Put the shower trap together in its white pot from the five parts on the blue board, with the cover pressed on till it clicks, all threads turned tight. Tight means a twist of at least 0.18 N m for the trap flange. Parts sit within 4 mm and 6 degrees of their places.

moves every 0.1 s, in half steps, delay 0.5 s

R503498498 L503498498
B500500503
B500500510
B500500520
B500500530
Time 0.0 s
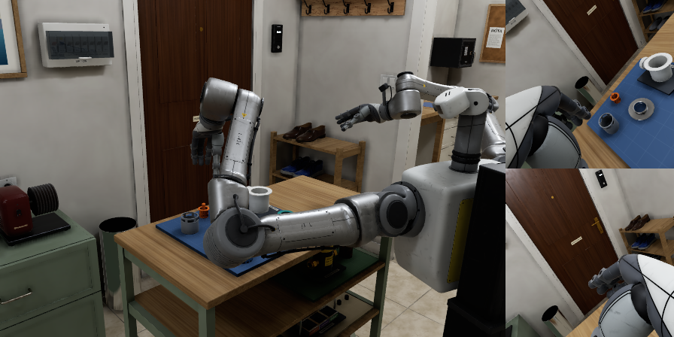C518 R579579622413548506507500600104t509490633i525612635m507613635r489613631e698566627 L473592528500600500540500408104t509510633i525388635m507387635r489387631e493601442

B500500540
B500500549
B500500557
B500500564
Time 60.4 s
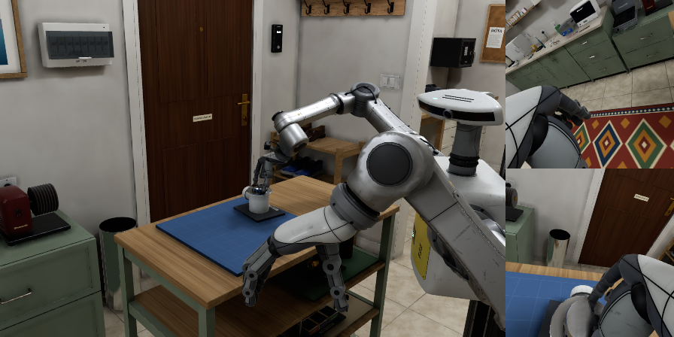C518 R508636615472595489465501594035t513516634i517585635m507549567r489547560e598562639 L518591379500600500598500480104t509510633i525388635m507387635r489387631e598601345

R486472526t499492500i500508500m500499506r500498505
R480482536t499493500r500499506
R478494540m500500506r500499506
R483508532t500499500m500500506r500499506
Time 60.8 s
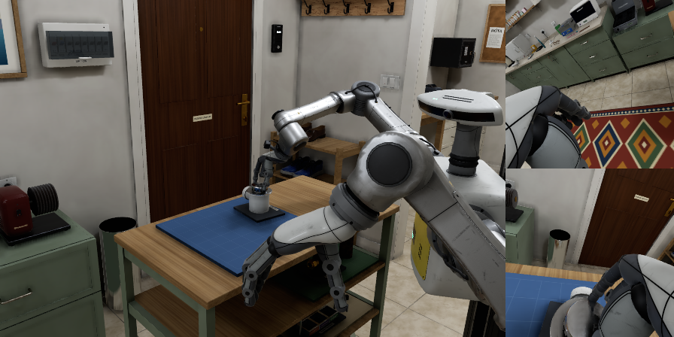C518 R508635615472595489464500593038t513514634i516587635m507549567r489547560e599561639 L517591379500600500598500480104t509510633i525388635m507387635r489387631e598601345

R489516519m500500506
R493522507m500499505r500499503
R496528500
R498530497
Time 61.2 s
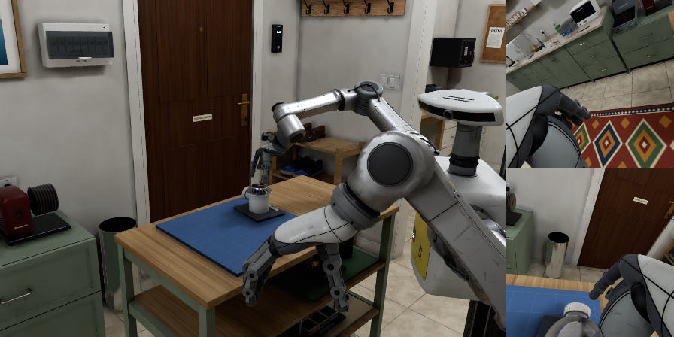C518 R505630621472595489464501593048t511507634i516595636m507548573r489545565e601560640 L518591379500600500598500480104t509510633i525388635m507387635r489387631e598601345

R496534498
R496534500t500499501
R496534500
R496526500
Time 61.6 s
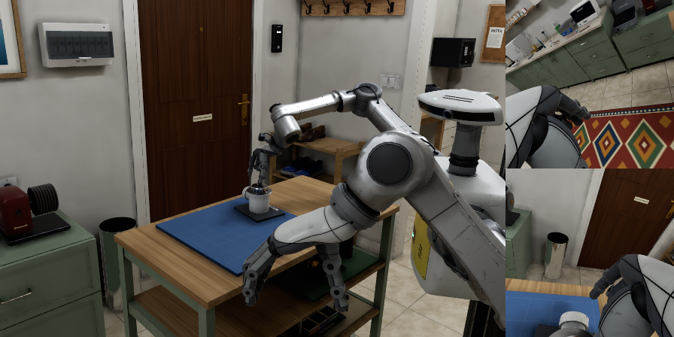C518 R504632625472595488464501593049t511506633i516595635m507547580r489544571e601562640 L518591379500600500598500480104t509510633i525388635m507387635r489387631e598601345

R496512500
R496500498508502502500t500498501
R499488491
R505484478
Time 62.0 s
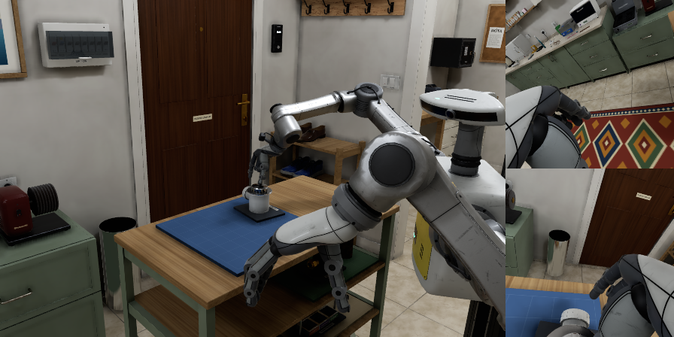C518 R504632624473595486464503593047t512508633i516595635m507547580r490544571e601562641 L518591379500600500598500480104t509510633i525388635m507387635r489387631e598601345

R514488463e512484497
R517500456t500501500
R515510457
R509520470
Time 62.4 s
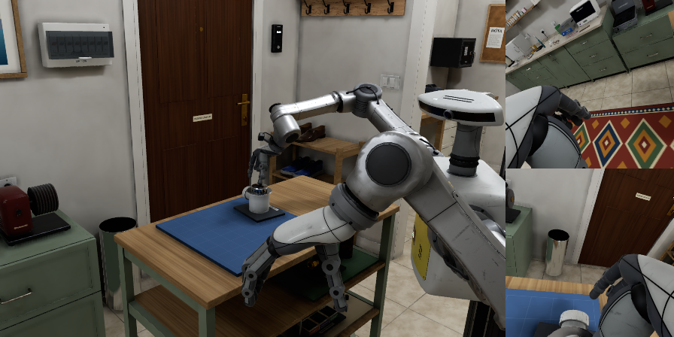C518 R504632624473595487464503593049t511506634i516595635m507547580r489544571e601562641 L517591380500600500598500480104t509510633i525388635m507387635r489387631e598601345

R502530485
R500528496
hold
hold
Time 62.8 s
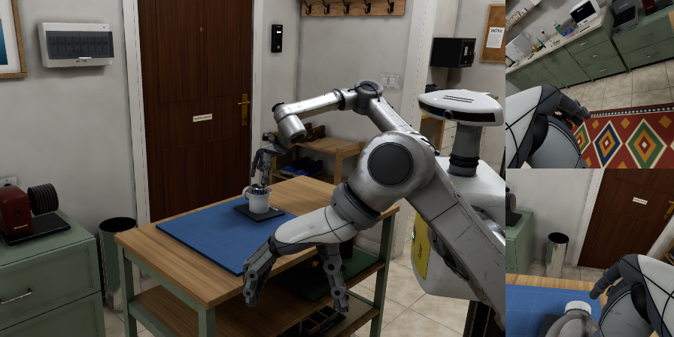C518 R507630617472595489465500594049t511506634i516595635m507547580r489544571e601560639 L518591379500600500598500480104t509510633i525388635m507387635r489387631e598601345

hold
Rt500497499
R496506498t500501500i500496500
R496510498t501504500i500493500
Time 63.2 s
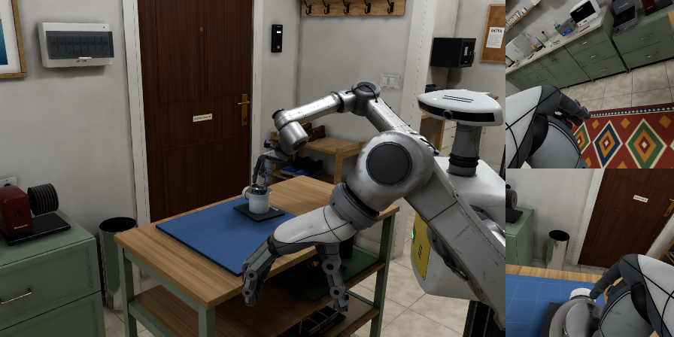C518 R508635615472595489465500594048t511506634i516595635m507547580r489544571e599560639 L517591380500600500598500480104t509510633i525388635m507387635r489387631e598601345

R496510498t502509500i500490500
R497508499t502510500i500489500
Rt502509500i500489500
Rt502509500i500501500
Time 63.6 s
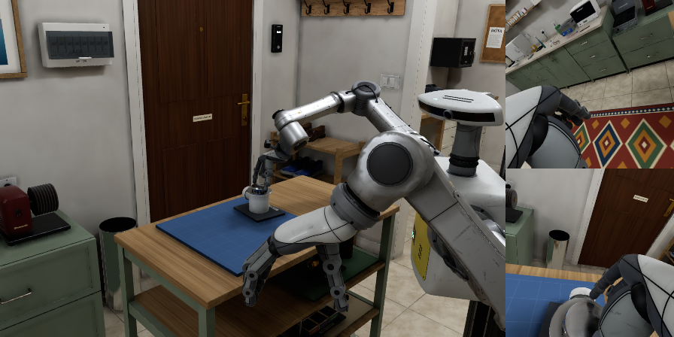C518 R508635615472595489465500594049t511505634i516595635m507547580r489544571e599560639 L518591379500600500598500480104t509510633i525388635m507387635r489387631e598601345

R498502497t500502500i500495500
Rt500511499i501486498m500500497r500500498
Rt500518497i502476496r500500497
Rt501520497i503475495m500500496r500500497
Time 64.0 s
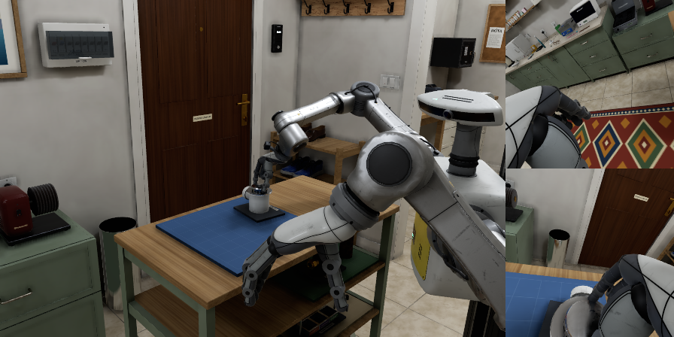C518 R508636615472595489465500594036t513514634i516586636m507547580r489544571e598561639 L517591380500600500598500480104t509510633i525388635m507387635r489387631e598601345

Rt501522496i503474495m500500497r500500497
R498498497t501522496m500500497r500500497
R498496497t501522496m500500497r500500497
Rt501522496m500500497r500500497
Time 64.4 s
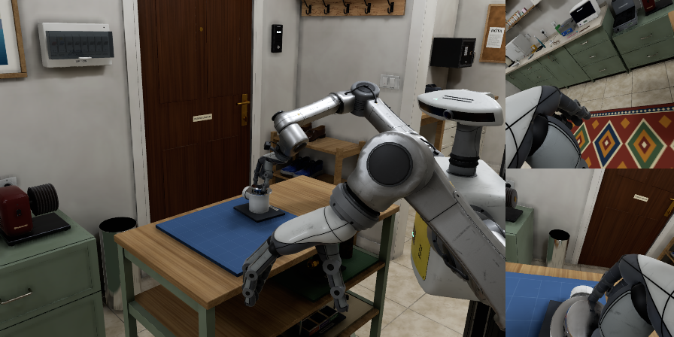C518 R508636615472595489465500594034t513516634i516585636m507547579r490544570e598561639 L517591379500600500598500480104t509510633i525388635m507387635r489387631e598601345

R498496497t501522496m500500497r500501497
Rt501522496m500500497r500501497
Rt501522496m500500497
Rt501522496m500501497r500501498
Rt501517498i502481497m500501499
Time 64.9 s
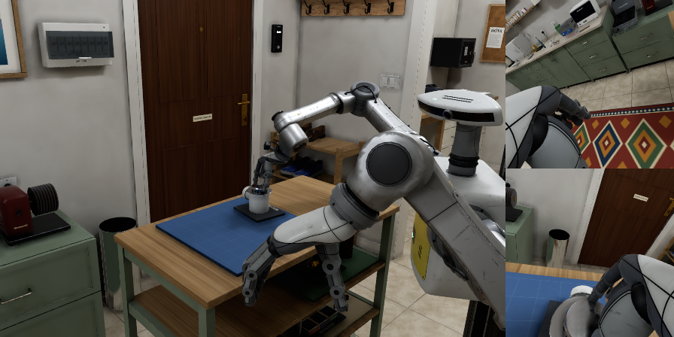C518 R508636615472595489465500594033t513516634i517584636m507547574r490544565e598561639 L517591380500600500598500480104t509510633i525388635m507387635r489387631e598601345

R498498497t500506499i500493499m500500501r500500501
R498500497t500499500i500501500
hold
R499496498t500499500
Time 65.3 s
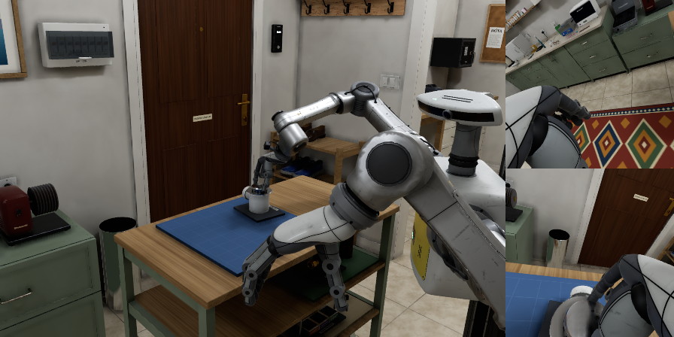C518 R508636615472595489465500594033t513516634i517584636m507547570r490545562e598561639 L517591380500600500598500480104t509510633i525388635m507387635r489387631e598602345

R499478498t500499500i501500500
R501458497t499497500i500502500
R518440491t499494500i500506500m500500503r500499502
R537430483t499491500i500509500m500500506r500499505
R557432471t498490500i499511500m500500507r500499506
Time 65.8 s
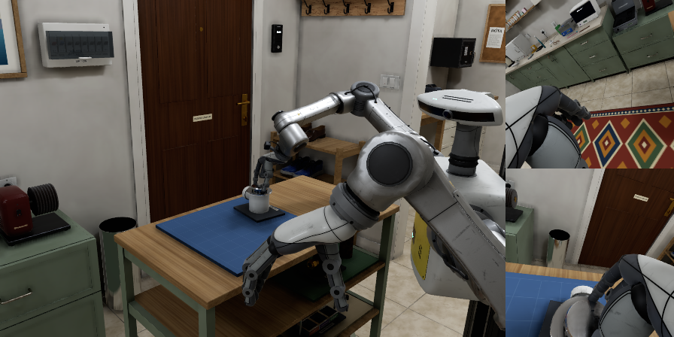C518 R508636614472595489465500594036t513515634i516587636m507547570r490545562e598561639 L518591379500600500598500480104t509510633i525388635m507387635r489387631e598602345

R570442465t498489500i499511500m500500506r500500506e568486509
R573450462t498489500i499511500m500500504r500500504e566488507
R570456465
R555468472
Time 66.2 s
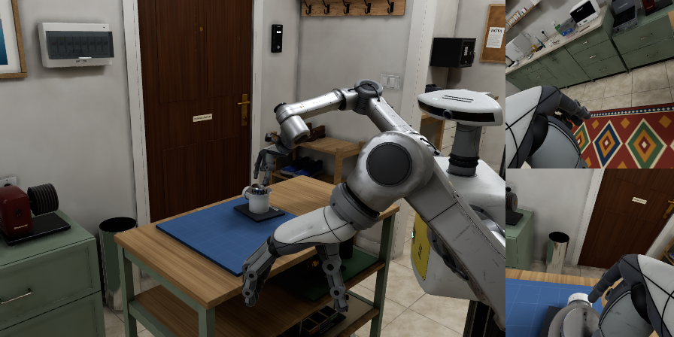C518 R509627614472595489465500594040t512512634i517589636m507547571r490545563e602559639 L517591379500600500598500480104t509510633i525388635m507387635r489387631e598601345

R538478478i501500500r500500501
R519490488m500500501
hold
hold
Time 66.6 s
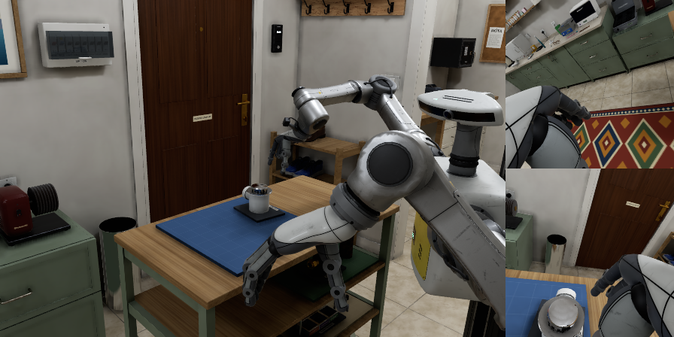C518 R524614607471595489465500594061t510498634i516604636m507547579r490544570e613555640 L518591379500600500598500480104t509510633i525388635m507387635r489387631e598601345

hold
hold
hold
hold
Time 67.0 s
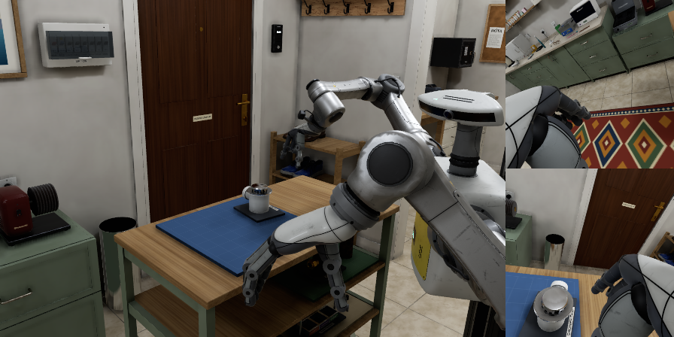C518 R533608603471595489465500594066t509495634i516607636m507547580r490544571e618555641 L518591379500600500598500480104t509510633i525388635m507387635r489387631e598601345

hold
hold
hold
hold
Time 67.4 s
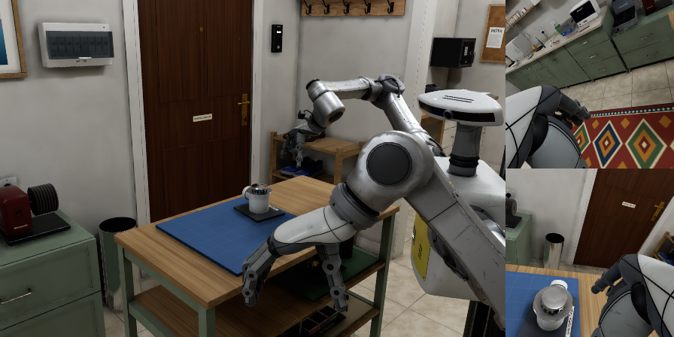C518 R533608603472595489465500594066t509495634i517607636m507547580r490544571e618555641 L517591379500600500598500480104t509510633i525388635m507387635r489387631e598601345

hold
hold
hold
hold
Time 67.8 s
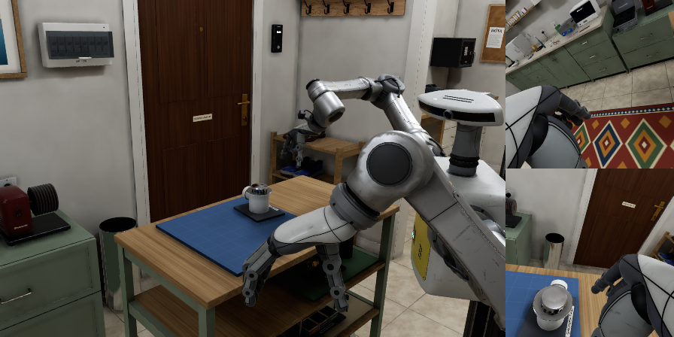C518 R533608603472595489465500594066t509495634i517607636m507547580r490544571e618555641 L517591379500600500598500480104t509510633i525388635m507387635r489387631e598601345

hold
hold
hold
hold
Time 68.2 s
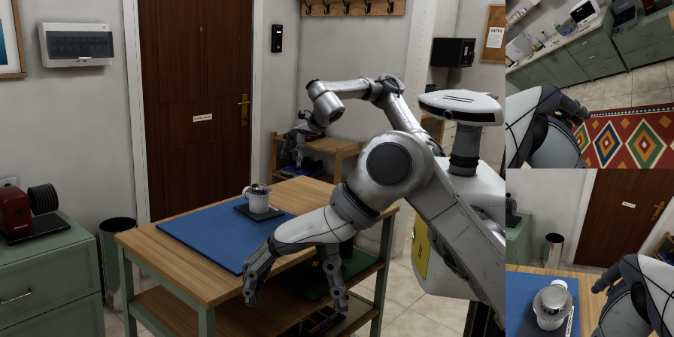C518 R533608603472595489465500594066t509495634i517607636m507547580r490544571e618555641 L517591379500600500598500480104t509510633i525388635m507387635r489387631e598601345

done
